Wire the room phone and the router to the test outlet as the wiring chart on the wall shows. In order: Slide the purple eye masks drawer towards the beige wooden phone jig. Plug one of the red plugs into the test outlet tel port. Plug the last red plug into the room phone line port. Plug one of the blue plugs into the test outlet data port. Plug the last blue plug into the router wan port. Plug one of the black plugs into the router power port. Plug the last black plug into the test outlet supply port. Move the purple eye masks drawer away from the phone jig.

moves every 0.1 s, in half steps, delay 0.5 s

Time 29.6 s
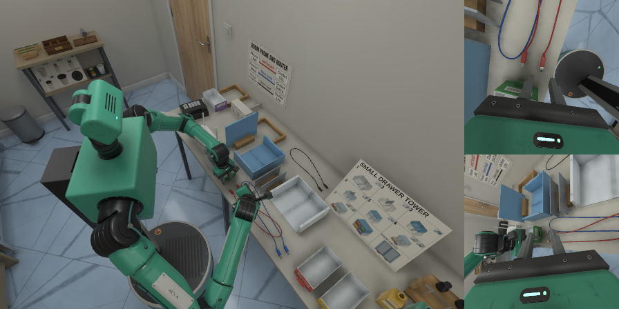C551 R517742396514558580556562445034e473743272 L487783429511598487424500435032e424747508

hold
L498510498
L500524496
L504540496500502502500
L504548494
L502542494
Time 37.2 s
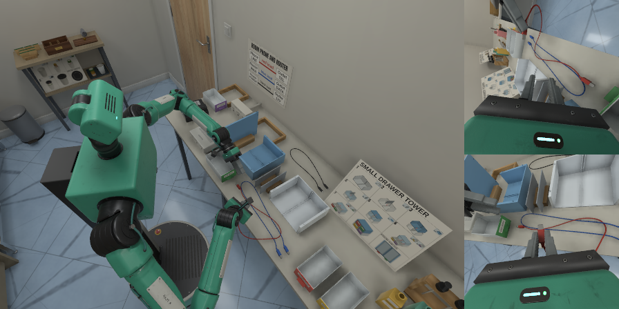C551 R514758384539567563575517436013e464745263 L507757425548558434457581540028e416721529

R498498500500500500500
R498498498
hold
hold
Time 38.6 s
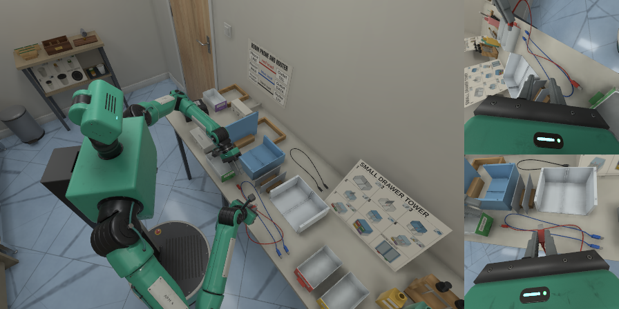C551 R520755378546571554576500435013e468740262 L504760426544566439437571531032e416722528

L464536504509436547500
L466540504511434541500
L468544504514438535500
L472546502514450527500
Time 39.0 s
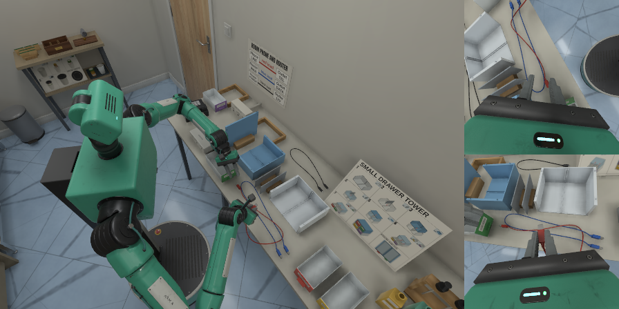C551 R520755378546571554576500435013e468740262 L497767427533584456407536498032e421727525

L478546503511462519500
L486536501505478510500
L494524502504492504500
L496512500
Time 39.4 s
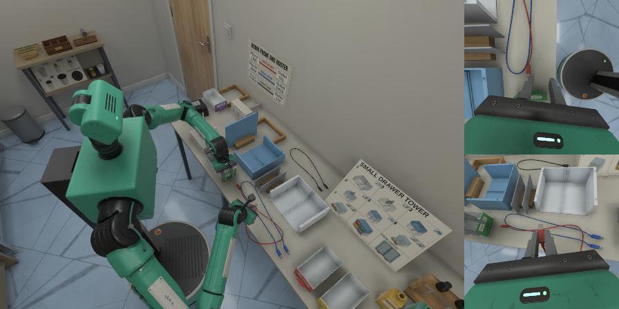C551 R520755378546571554576500435013e468740262 L490776428519595476411506454032e426733518

hold
hold
hold
hold
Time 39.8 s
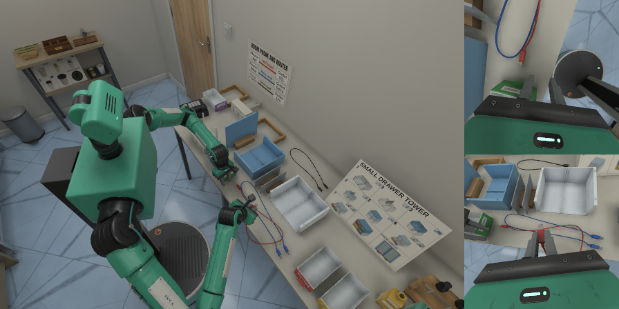C551 R520755378546570554576500435013e468740262 L486785429511598486425500434032e428739513

L506492506500502500500
L517484515500506500500
L532474526498510498500
L546472537498514498500
L542490537500514500500
L534512528500510500500
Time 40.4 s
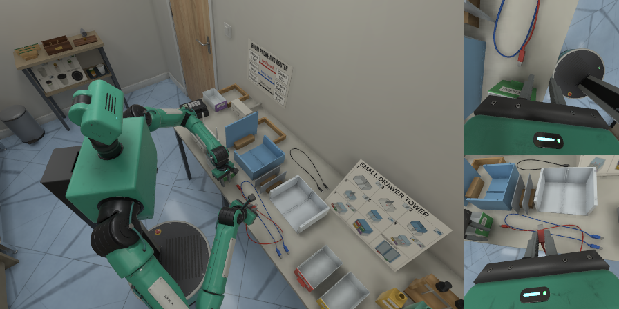C551 R520755378546571554576500435013e468740262 L486786429511599487425500434032e428740513

L517520515
L506516504
L498510500
hold
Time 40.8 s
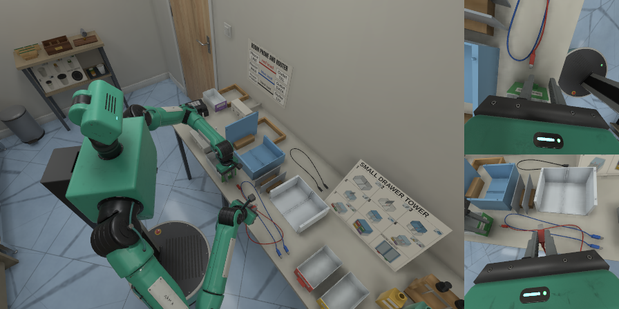C551 R520755378546570554576500435013e468740262 L493781434511598485420500440032e430736515

hold
hold
hold
L500510496
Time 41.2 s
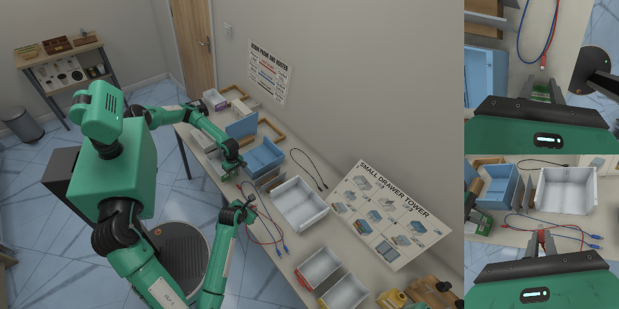C551 R520755378546571554576500435013e468740262 L498785438510598485417499444032e430735515

L500524494
L501540492502498500500
L503548492502496498500
L502544494
L500532496
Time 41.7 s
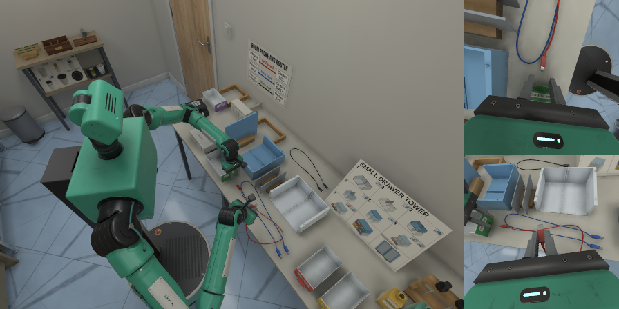C551 R520755378546571554576500435013e468740262 L498786438510598485417500444032e430735515

L500520498500500500500
L500512498
L498506498
hold
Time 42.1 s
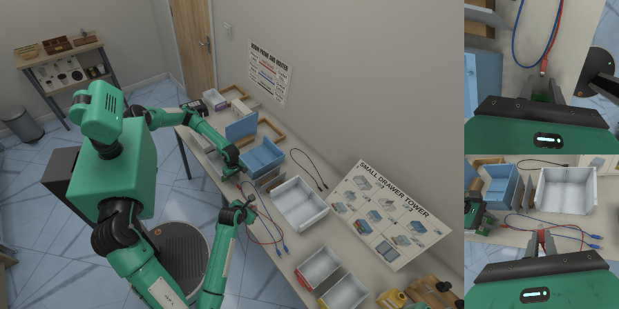C551 R520755378546571554576500435013e468740262 L499795437510598486418500442032e430738513

L498504500
hold
hold
L498504500500500500468
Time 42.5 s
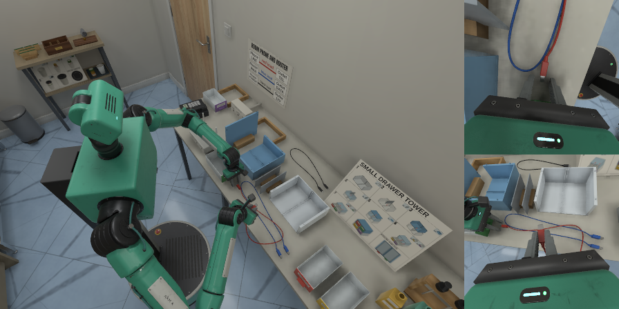C551 R520755378546570554576500435013e468740262 L499799436510598486418500442032e429740512

hold
L502504502
hold
R498494500 L500496500
R496482496 L498480502
R493470480 L496450504
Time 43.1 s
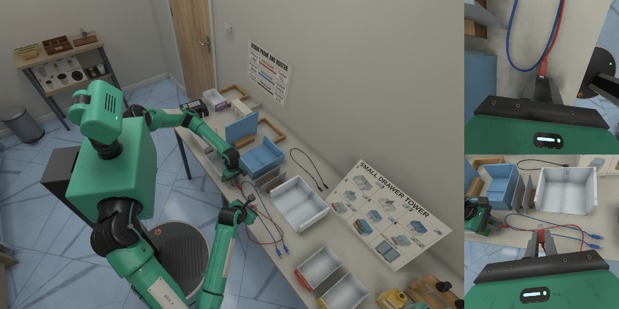C551 R520755378546570554576500435013e468740262 L498799436510598486418500442013e429740511

R489460457 L491416511
R482458435 L489396519
R477462416 L486388527
R478468408 L482384535
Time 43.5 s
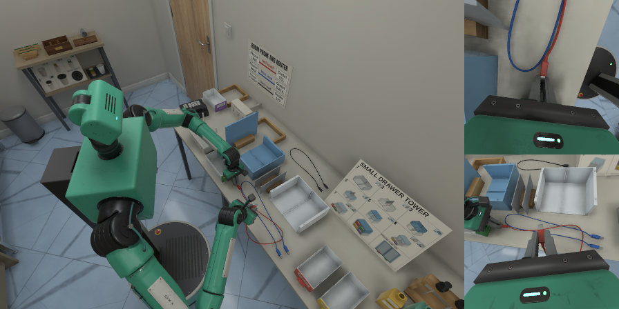C551 R520754378546571554576500435013e468740262 L499798436510599486418500442007e430740511

R478472406e440418410 L479384539
R478476408e433408414 L481388543
R480478413e431404423 L481392545
R481480423 L481400541
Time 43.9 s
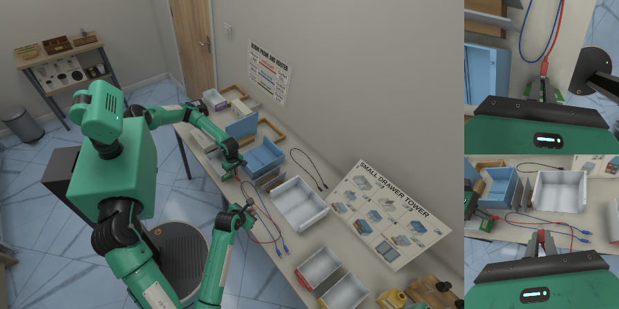C551 R518746367547570554576500434013e466734254 L498780440511598486418501442007e430734516

R484484439 L484416535
R489488455 L488438527
R494492472 L493458518
R497494484 L495476510
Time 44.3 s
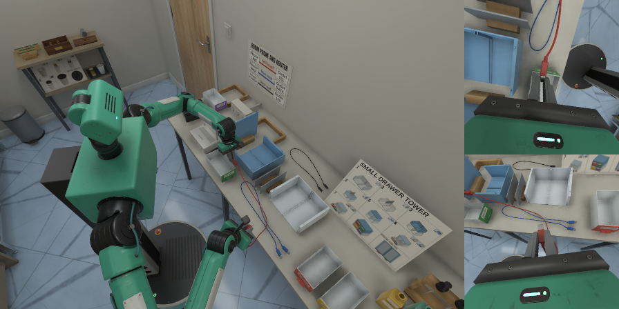C551 R513740346547570554576500435013e452717234 L494755449511598486418501442007e428722524

L496490504
R496500498
hold
hold
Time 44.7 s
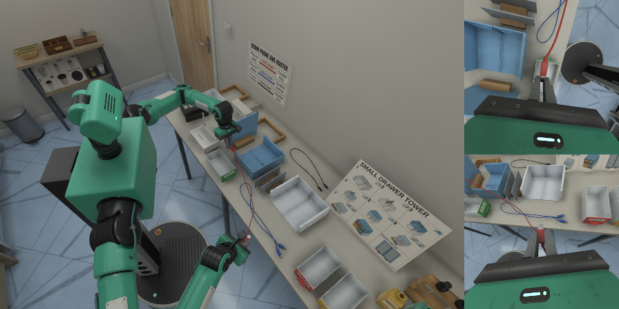C551 R510737334547570554576500435013e440698223 L491739456510598486418500442007e426713529

hold
hold
hold
R498494500 L498494500
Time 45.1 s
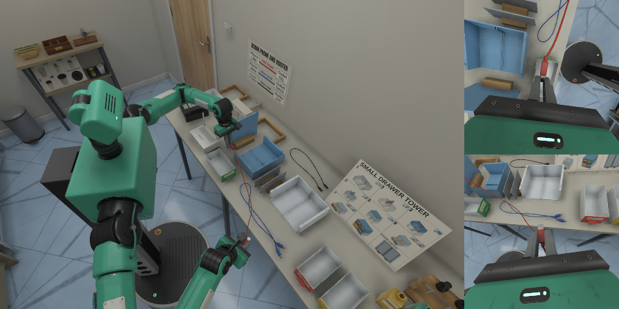C551 R510737332546570554576500435013e438695222 L491737456510599486418500442007e426712530

R498482500e504490502 L498482500e502486498
R498468500e504472502 L498468500e500470498
R496456500e504460502 L498456502e502458498
R496446500e504460502 L496448502e506458498
R498452500e504466502 L496454500e504462498
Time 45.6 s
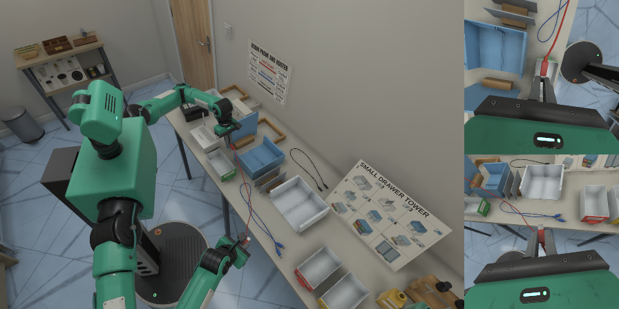C551 R510737332546570554576500435013e437695222 L491737456510599486418500442007e426712529

R498458500e504468502 L498458500e504462498
R498464500e504468502 L498462500e502464498
R498462500e504468502 L498462500e502464498
R498462500e504468502 L498464500e502464498
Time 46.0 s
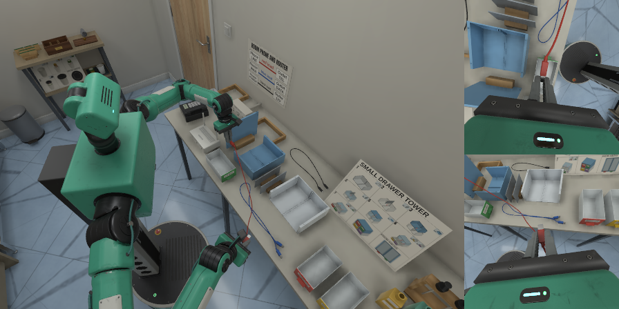C551 R510729332546570554576500435013e437688222 L491729456510599486418500442007e426706529

R496462500e504468502 L498462500e502464498
R498464500e504468502 L498462500e500464498
R498464500e504464502 L496462500e500462498
R498470500e504466502 L496470500e498464500
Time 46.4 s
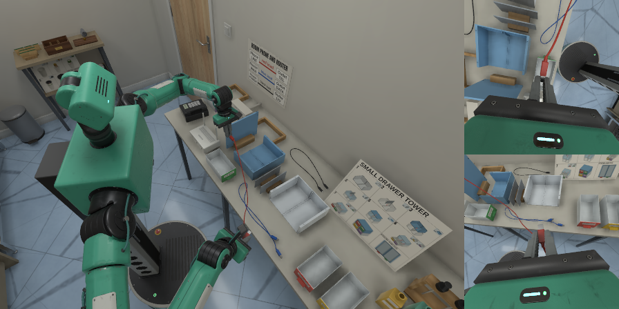C551 R510720332546570554576500435013e438680222 L491720456510599486418500442007e427697529

R496482500e502480502 L498484502e498478500
L498494502
hold
hold
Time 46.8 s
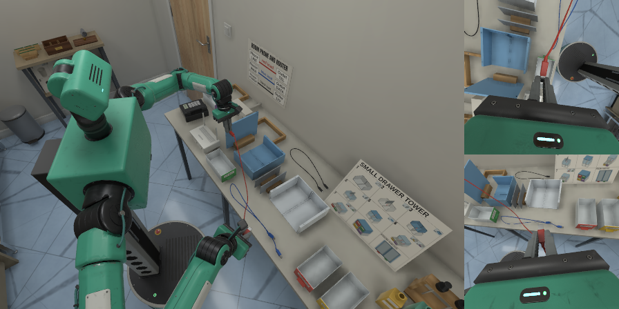C551 R510712332546570554576500435013e438672222 L491712456510599486418500442007e427689529

hold
hold
hold
B500502503
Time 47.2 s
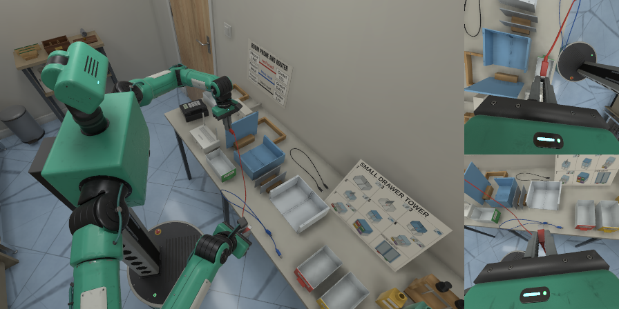C551 R510709332546570554576500435013e437667222 L491709456510598486418500442007e426684529

B500508511
B500517521
B499526531
B499533541
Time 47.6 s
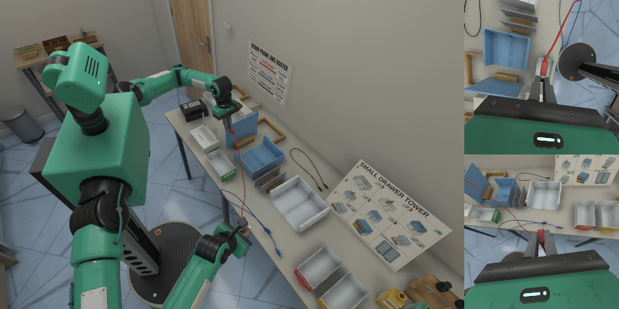C551 R510709332546570554576500435013e437667222 L491709456510599486418500442007e426684529

B498540551
B498547559
B497552565
B497556571
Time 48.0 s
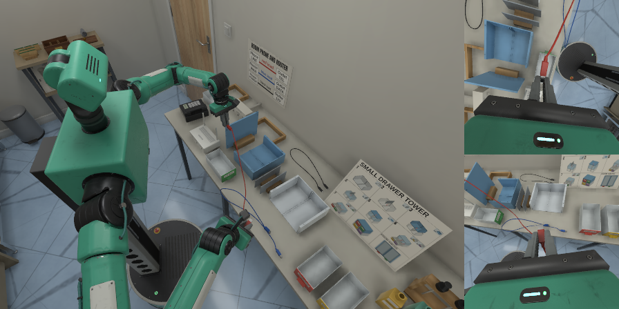C551 R511709342544570556579500438013e442667228 L487709465511599487421501439007e420684535

B496559575
B496561577
B495562579
B496562579
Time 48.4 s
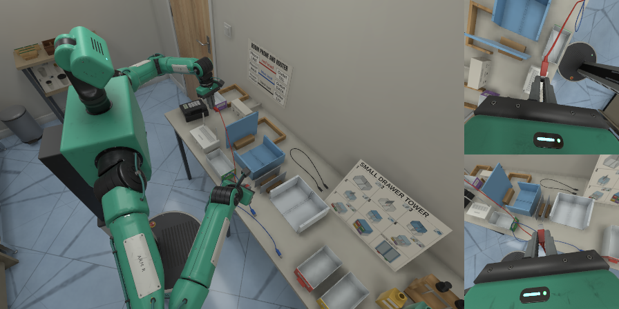C551 R511709383534570562588500452013e460667255 L466709500513599489432500426007e392684555

B496560576
B496558573
B497554568
B498549562
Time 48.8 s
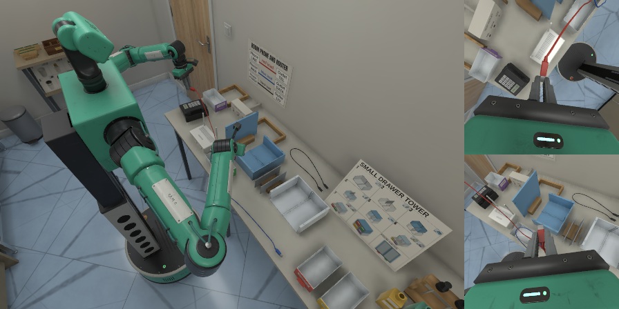C551 R499709437519570568596500473013e478666300 L429709541515599492451500413007e345684577

B498543554
B498536546
B499528536
B499521526
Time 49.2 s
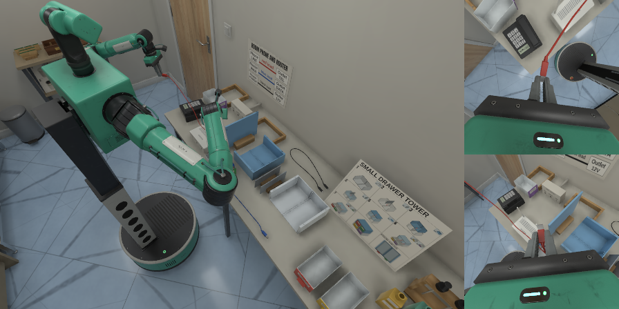C551 R475709487503571571600500496013e487666350 L383709572517598495472500404007e293684588

B500512515
hold
hold
hold
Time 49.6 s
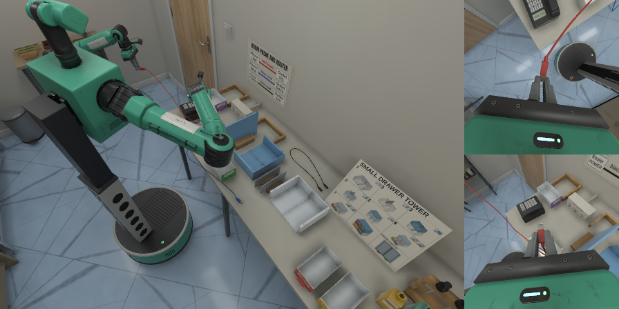C551 R452709518492571570599500511013e485666386 L348709587518598498487500401007e254684589

hold
hold
hold
hold
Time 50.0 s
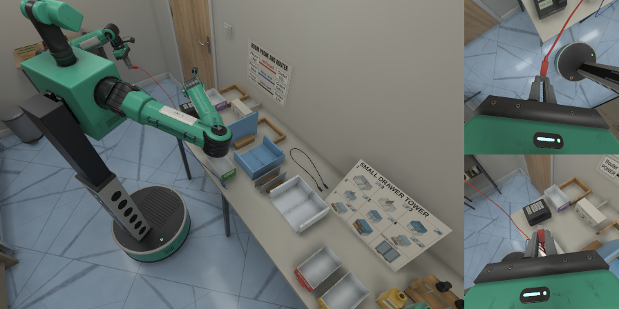C551 R446709524489571570599500515013e484666397 L339709590517598499491500400007e242684588

hold
hold
hold
hold
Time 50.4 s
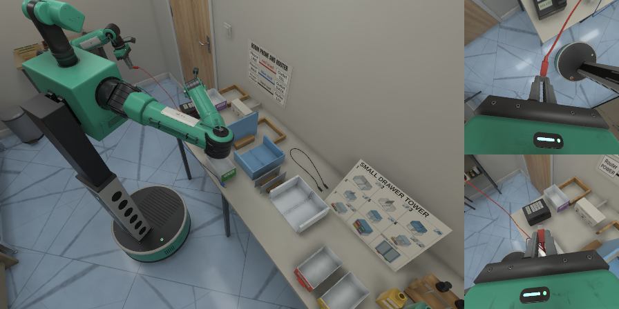C551 R447709524489570570599500515013e484667397 L340709590517599499491500400007e242684588

hold
hold
hold
hold
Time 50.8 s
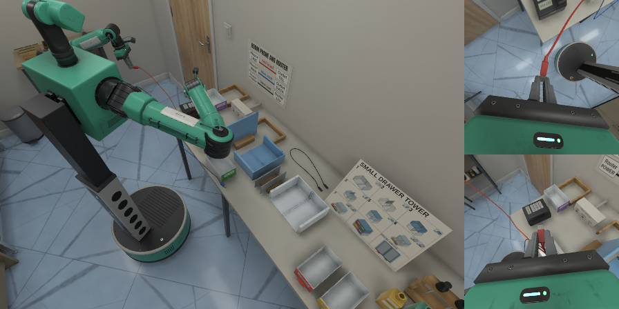C551 R447709524489570570599500515013e484667397 L340709590517599499491500400007e242684588

R498500500
R500504502500504500500
R502510506500508500500
R501516512500510500500e505522520
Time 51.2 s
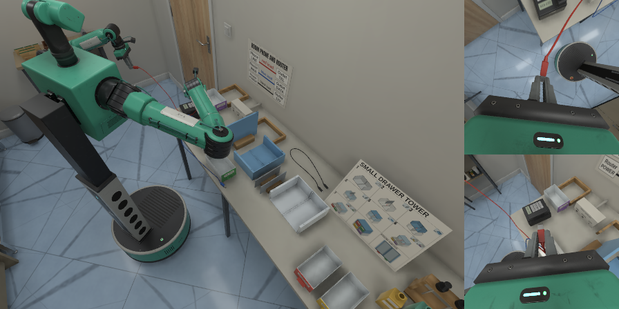C551 R447709524489570570599500515013e484667397 L340709590517598499491500400007e242684588

R503522518500512500500e506526528
R502528524500516500500e506538536
R500536530500520498500e507544547
R498544536500522498500e508546559
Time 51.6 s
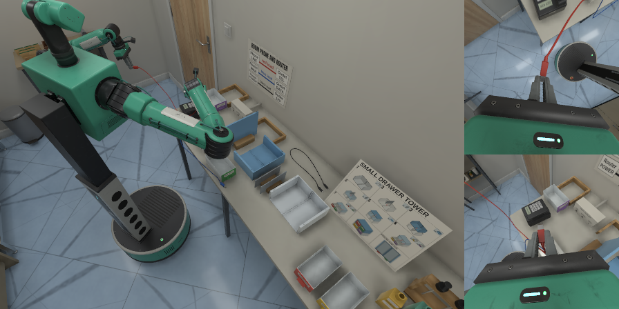C551 R447710525490570570599500513013e484668398 L340709590517599499491500400007e242684588

R495548542500524500500e508546569
R491552548500526500500e507544581
R487554549500528500500e504538592
R483554551500528500500e504530600
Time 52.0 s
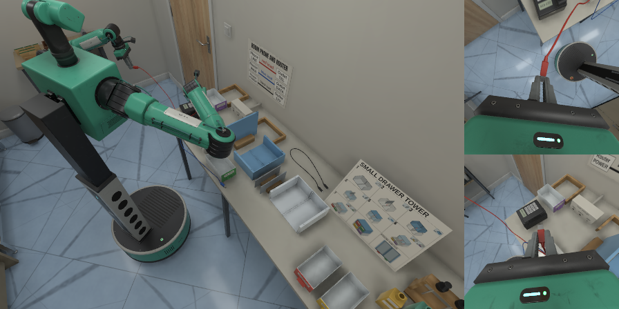C551 R448716530498571571600500503013e485673403 L340709590517599499491500400007e242684588

R481552553500528500500e503520608
R483548551498530500500e501506614
R487542545498528500500e501488610
R492532538500522498500e502468600
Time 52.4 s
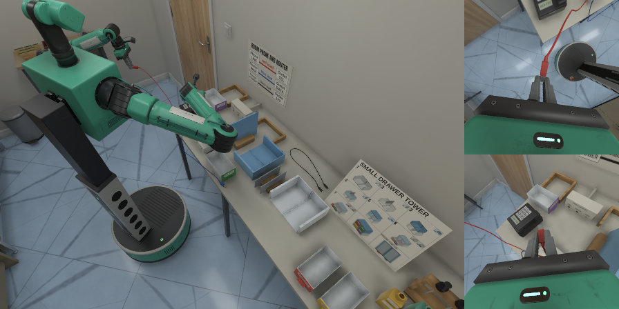C551 R447727540511571570599500484013e487683418 L340709590517599499491500400007e242684588

R496526532500520498500e500458594
R504526536500526500500e491456602
R515526547500534502500e481466605
R525518550498534502500e478462597
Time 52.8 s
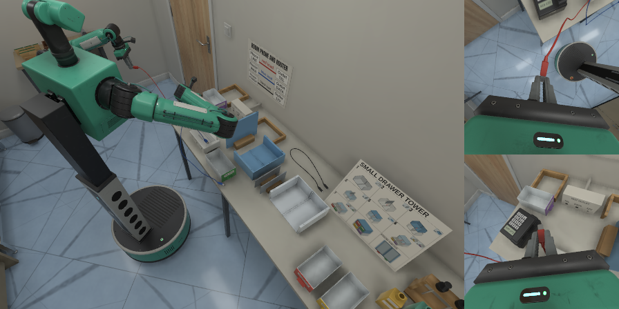C551 R443739552526571566593500463013e487688441 L340709590517599499491500400007e242684588

R531508544498528500500e478446587
R536496536500524500500e481438571
R538488531500520500500e482436559
R536482526500518500500e483446547
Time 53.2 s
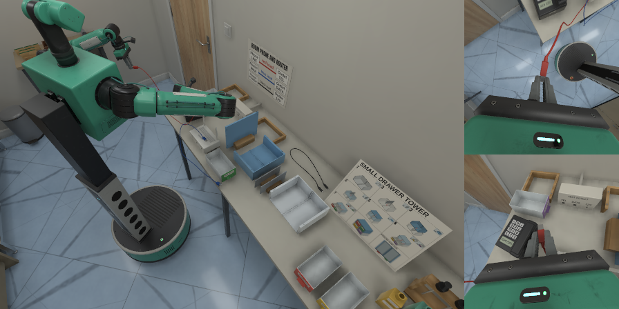C551 R443746561538570560584500446013e487680463 L340709590517599499491500400007e242684588

R535480524500516500500e483452539
R529482520500512500500e488458527
R525482516500508500500e491466519
R517486509e493474514
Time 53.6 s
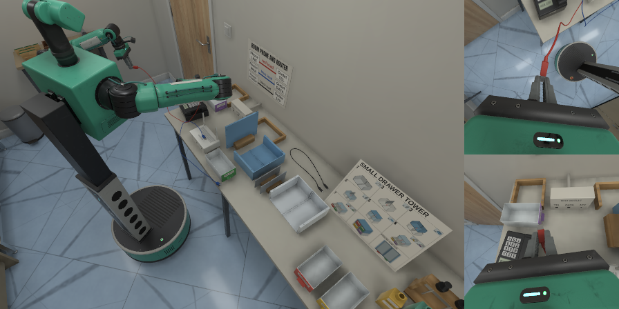C551 R451747571549571551571500430013e483669481 L340709590517598499491500400007e242684588

R510490503500502500500
R504494498500502500500
hold
hold
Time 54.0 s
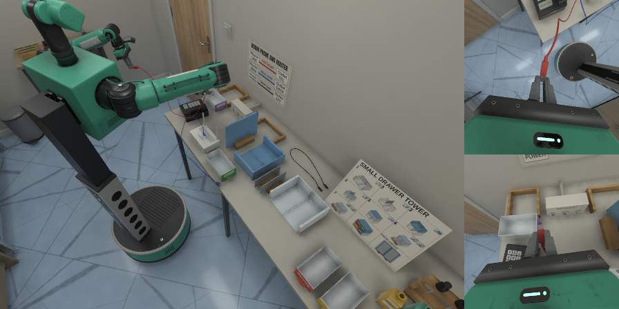C551 R458744577555571545564500423013e480657489 L340709590517598499491500400007e242684588

hold
hold
R506510498 L506506494
R514524499500502500500 L516518493
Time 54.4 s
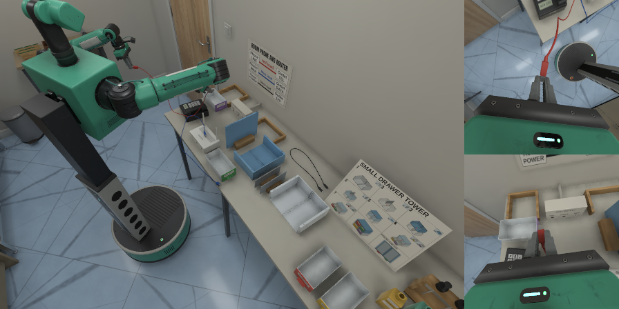C551 R460742578555571544562500422013e479654491 L340709590517598499491500400007e242684588

R526546500 L531536492
R538566502500504500500e494540506 L543550489
R548582503500506500500e489548509 L555564486
R552588505502506500500e488558507 L561572484
R550590505502504500500e483560509 L561574484
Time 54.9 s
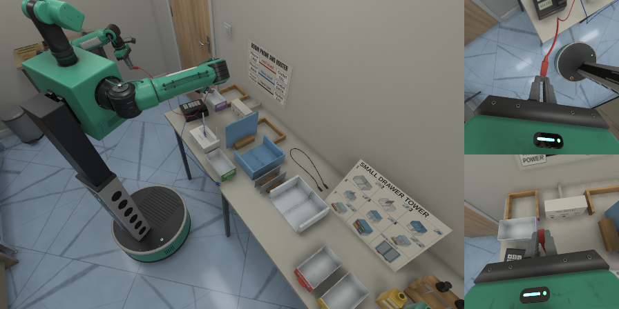C551 R461744578556571544562500421013e479654491 L341710589517598499491500400007e242684588

R550590503502504500500e479558513 L561572484
R546588505 L557572484
R542584507500502500500 L553566485
R534572508500502500500 L545554487
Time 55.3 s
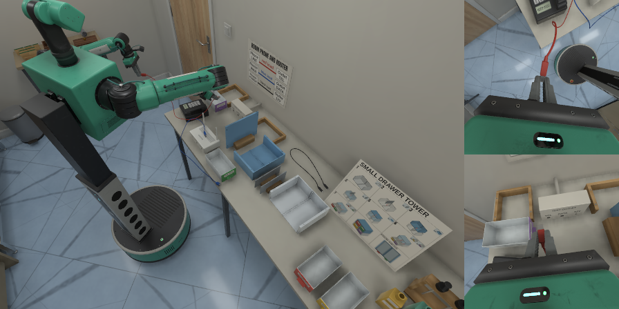C551 R470760579557571541559500419013e478663492 L351723587517599498491500400007e250691588

R524556508 L535542488
R516536505 L522526493
R508520503 L512514495
R502508500 L504506496
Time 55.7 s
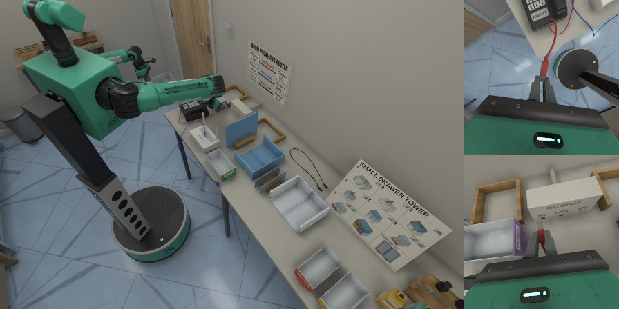C551 R481780581558571540557500418013e474676493 L364739584517599498491500400007e262701588

Re491502509
hold
L500498498
hold
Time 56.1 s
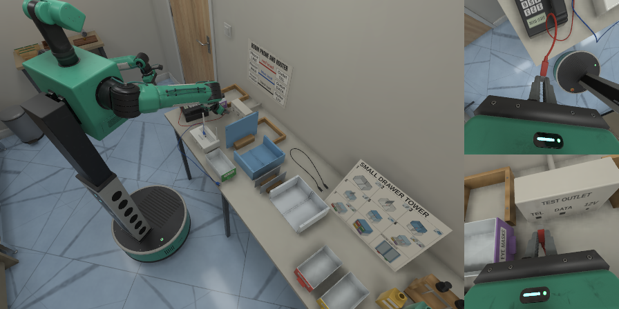C551 R486791583558571540556500417013e469686495 L371748583517599499491500400007e269707586

hold
hold
hold
L498498498
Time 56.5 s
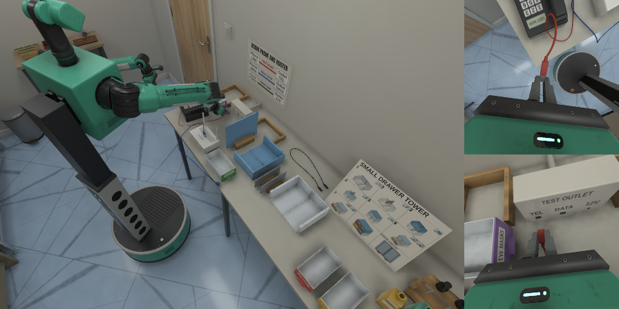C551 R486792583558571540556500417013e468686496 L372749583517598499491500400007e270707586

R498498500
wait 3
R506502504
R513506511502500498500
R515506513
R517500513
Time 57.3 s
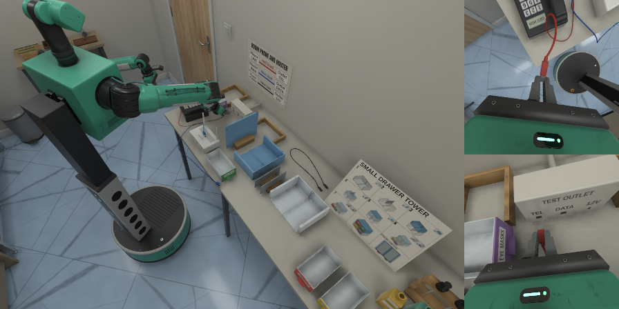C551 R486792583558571540556500417013e468686496 L372748583517598499491500400007e270707586

R517496511
R517498509
R515498511
R517498513
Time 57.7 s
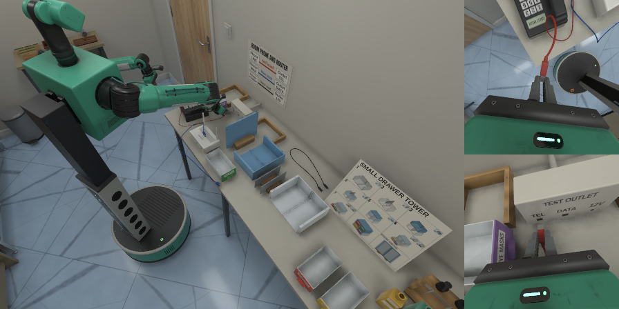C551 R487794585559570540556500417013e466688497 L372748582517598499491500400007e270707586

R517498513
R519498513
R517500511
hold
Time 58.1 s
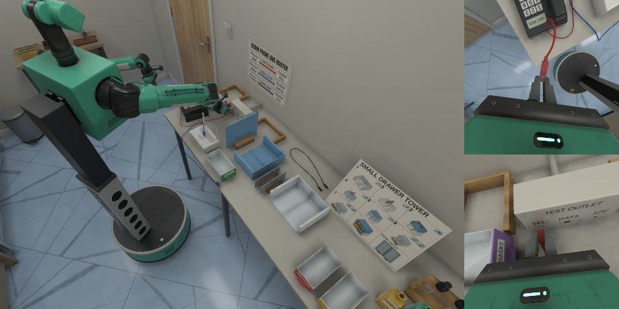C551 R491794587559570540556500417013e465689498 L371748582517598499491500400007e270707586

hold
hold
hold
R510498505
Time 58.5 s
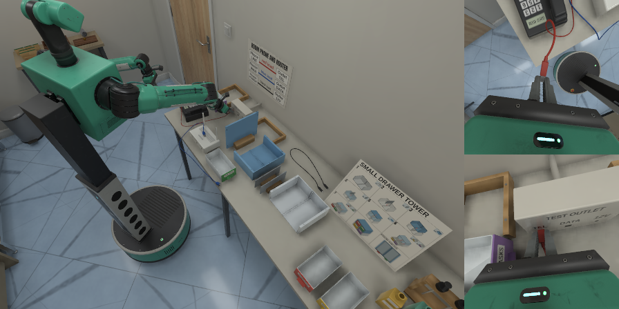C551 R493794588558571540556500417013e464690499 L371748582517598499491500400007e270707586

R504498502
R500498498500500500500
R498496496
hold
R496498496
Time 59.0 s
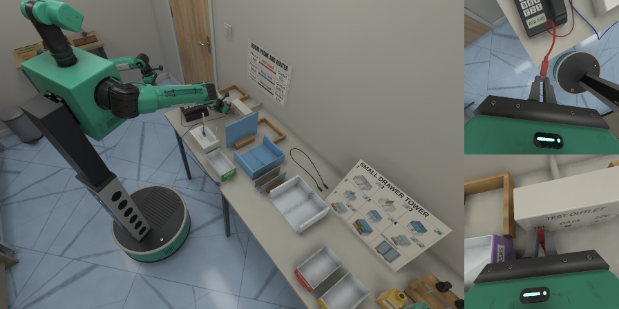C551 R493794588558571540556500417013e464690499 L371748582517598499491500400007e270707586

R496498496500502500500
hold
hold
R496498496500500500515
